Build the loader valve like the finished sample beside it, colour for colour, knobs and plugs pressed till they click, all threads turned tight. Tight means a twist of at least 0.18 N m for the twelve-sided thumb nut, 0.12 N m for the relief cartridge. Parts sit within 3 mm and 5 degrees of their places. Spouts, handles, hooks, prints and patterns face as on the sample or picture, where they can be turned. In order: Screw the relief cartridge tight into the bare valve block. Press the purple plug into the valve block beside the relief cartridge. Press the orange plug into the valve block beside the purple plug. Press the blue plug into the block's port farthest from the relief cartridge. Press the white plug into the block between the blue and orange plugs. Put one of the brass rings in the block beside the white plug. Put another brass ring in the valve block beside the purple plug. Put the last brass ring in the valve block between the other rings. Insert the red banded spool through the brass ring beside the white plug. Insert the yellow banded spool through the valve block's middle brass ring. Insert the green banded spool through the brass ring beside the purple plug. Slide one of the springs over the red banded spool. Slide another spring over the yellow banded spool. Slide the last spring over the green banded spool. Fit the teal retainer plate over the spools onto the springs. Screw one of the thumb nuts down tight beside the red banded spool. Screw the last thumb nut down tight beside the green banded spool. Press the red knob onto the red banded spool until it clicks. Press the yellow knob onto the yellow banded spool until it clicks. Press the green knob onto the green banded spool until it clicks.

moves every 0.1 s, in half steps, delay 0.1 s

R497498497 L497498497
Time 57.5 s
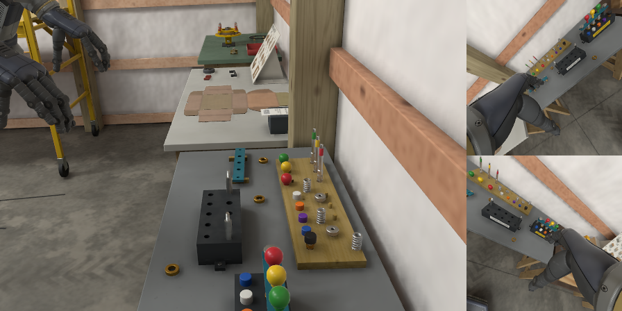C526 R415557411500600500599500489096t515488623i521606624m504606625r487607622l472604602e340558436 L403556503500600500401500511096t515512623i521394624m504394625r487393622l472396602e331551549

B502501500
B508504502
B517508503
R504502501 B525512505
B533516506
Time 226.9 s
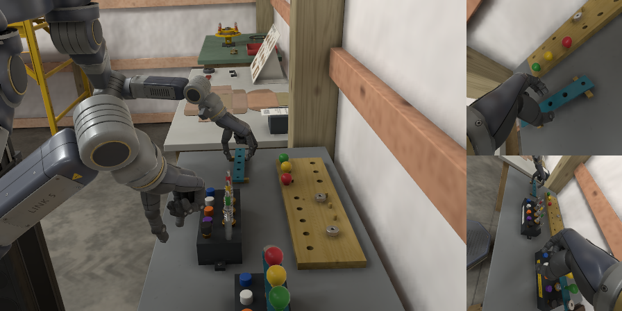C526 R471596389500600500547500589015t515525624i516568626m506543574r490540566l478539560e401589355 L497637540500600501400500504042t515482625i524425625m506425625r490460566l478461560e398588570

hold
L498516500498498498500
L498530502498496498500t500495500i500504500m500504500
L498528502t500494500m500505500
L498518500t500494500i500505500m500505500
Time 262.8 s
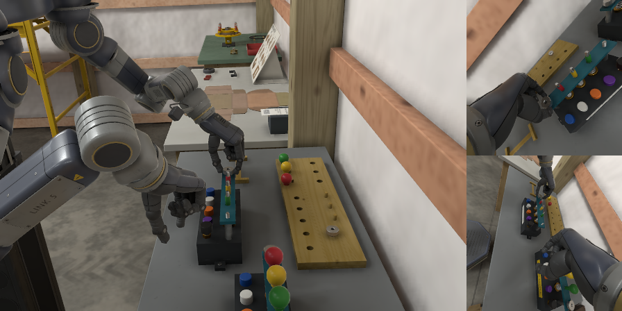C526 R471596389500600500547500589015t515525624i516568626m506543574r490540566l478539560e401589355 L491617480500600500403500526013t515473625i515433626m506456574r490459566l479461559e434591556

Lt504465484i507536483l501499497
L498500502500528500500m500500497r500500497
L498500500500572500500t503465484m500500497r500500497l500500498e498456552
L496500500500596500500i507535483m500500497l500500498
L496500500500598500500t498466485m500500497r499500497l500500498
L500498502500578500500
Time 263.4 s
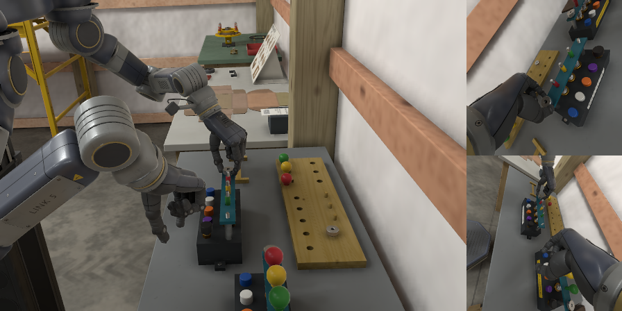C526 R471596389500600500547500589015t515525624i516568626m506543574r490540566l478539560e401589355 L491617480500600500424500564008t521469623i515435625m506456569r491460561l479461555e434583564

L500498502498542500500t493469486i507536482m500500497r500499497l500499498
L498498502498514500500
Lt490469486m500500497r500499498l500499498
L504498506
Lt496481493i504522492
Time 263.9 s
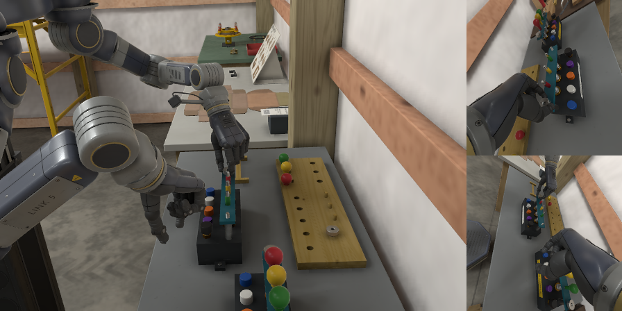C526 R471596388500600500547500588015t515525624i516568626m506543574r490540566l478539560e401589355 L490617479500600500452500588006t522467623i516437625m507456565r490459558l478459552e437576568

L506496508t500496499i501504499m500500501l500500501
Lt501501500i499498500r500500501
Lt500502500i499498500
Lt499503500i499498500m500500501
Lt497507500i500495500m500500502r500501501l500501501
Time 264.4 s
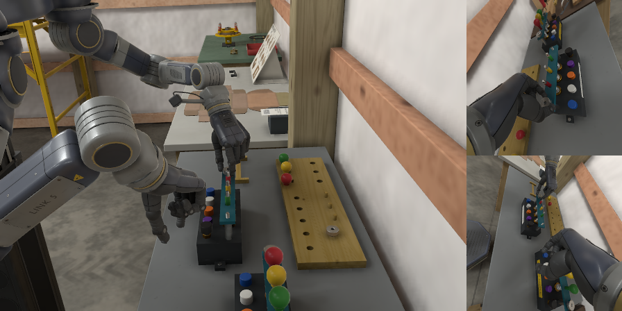C526 R471596389500600500547500589015t515525624i516568626m506543574r490540566l478539560e401589355 L491617480500600500452500588010t525470624i516434625m507456565r490459558l478459552e437576568

L500500504502486500500t493508500i499493500m500500505r500502503l500500502
L496500502502450500500t492506500m500500506r500502503l501501505
L496500500500420500500i499499500m500500506r500500505
L496498498498402500500t497501501i500501500m500500504l501501504
L498498498500402500500t498496501i500504500m500500503r500499504l500501503
